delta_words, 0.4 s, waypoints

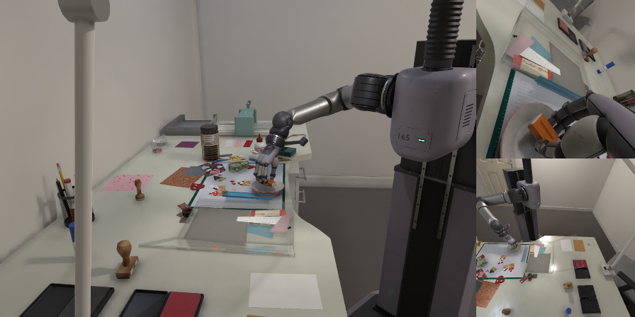R 84 441 1008, 0 100 0, -67 0 -74, 17, tips 13 24 104, 17 54 105, 3 53 105, -11 51 102. Camera 487, -1 34 94, 100 4 0

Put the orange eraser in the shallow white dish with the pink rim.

R down 23 away 1 close 15t498514496i500491497m500497498r501497499
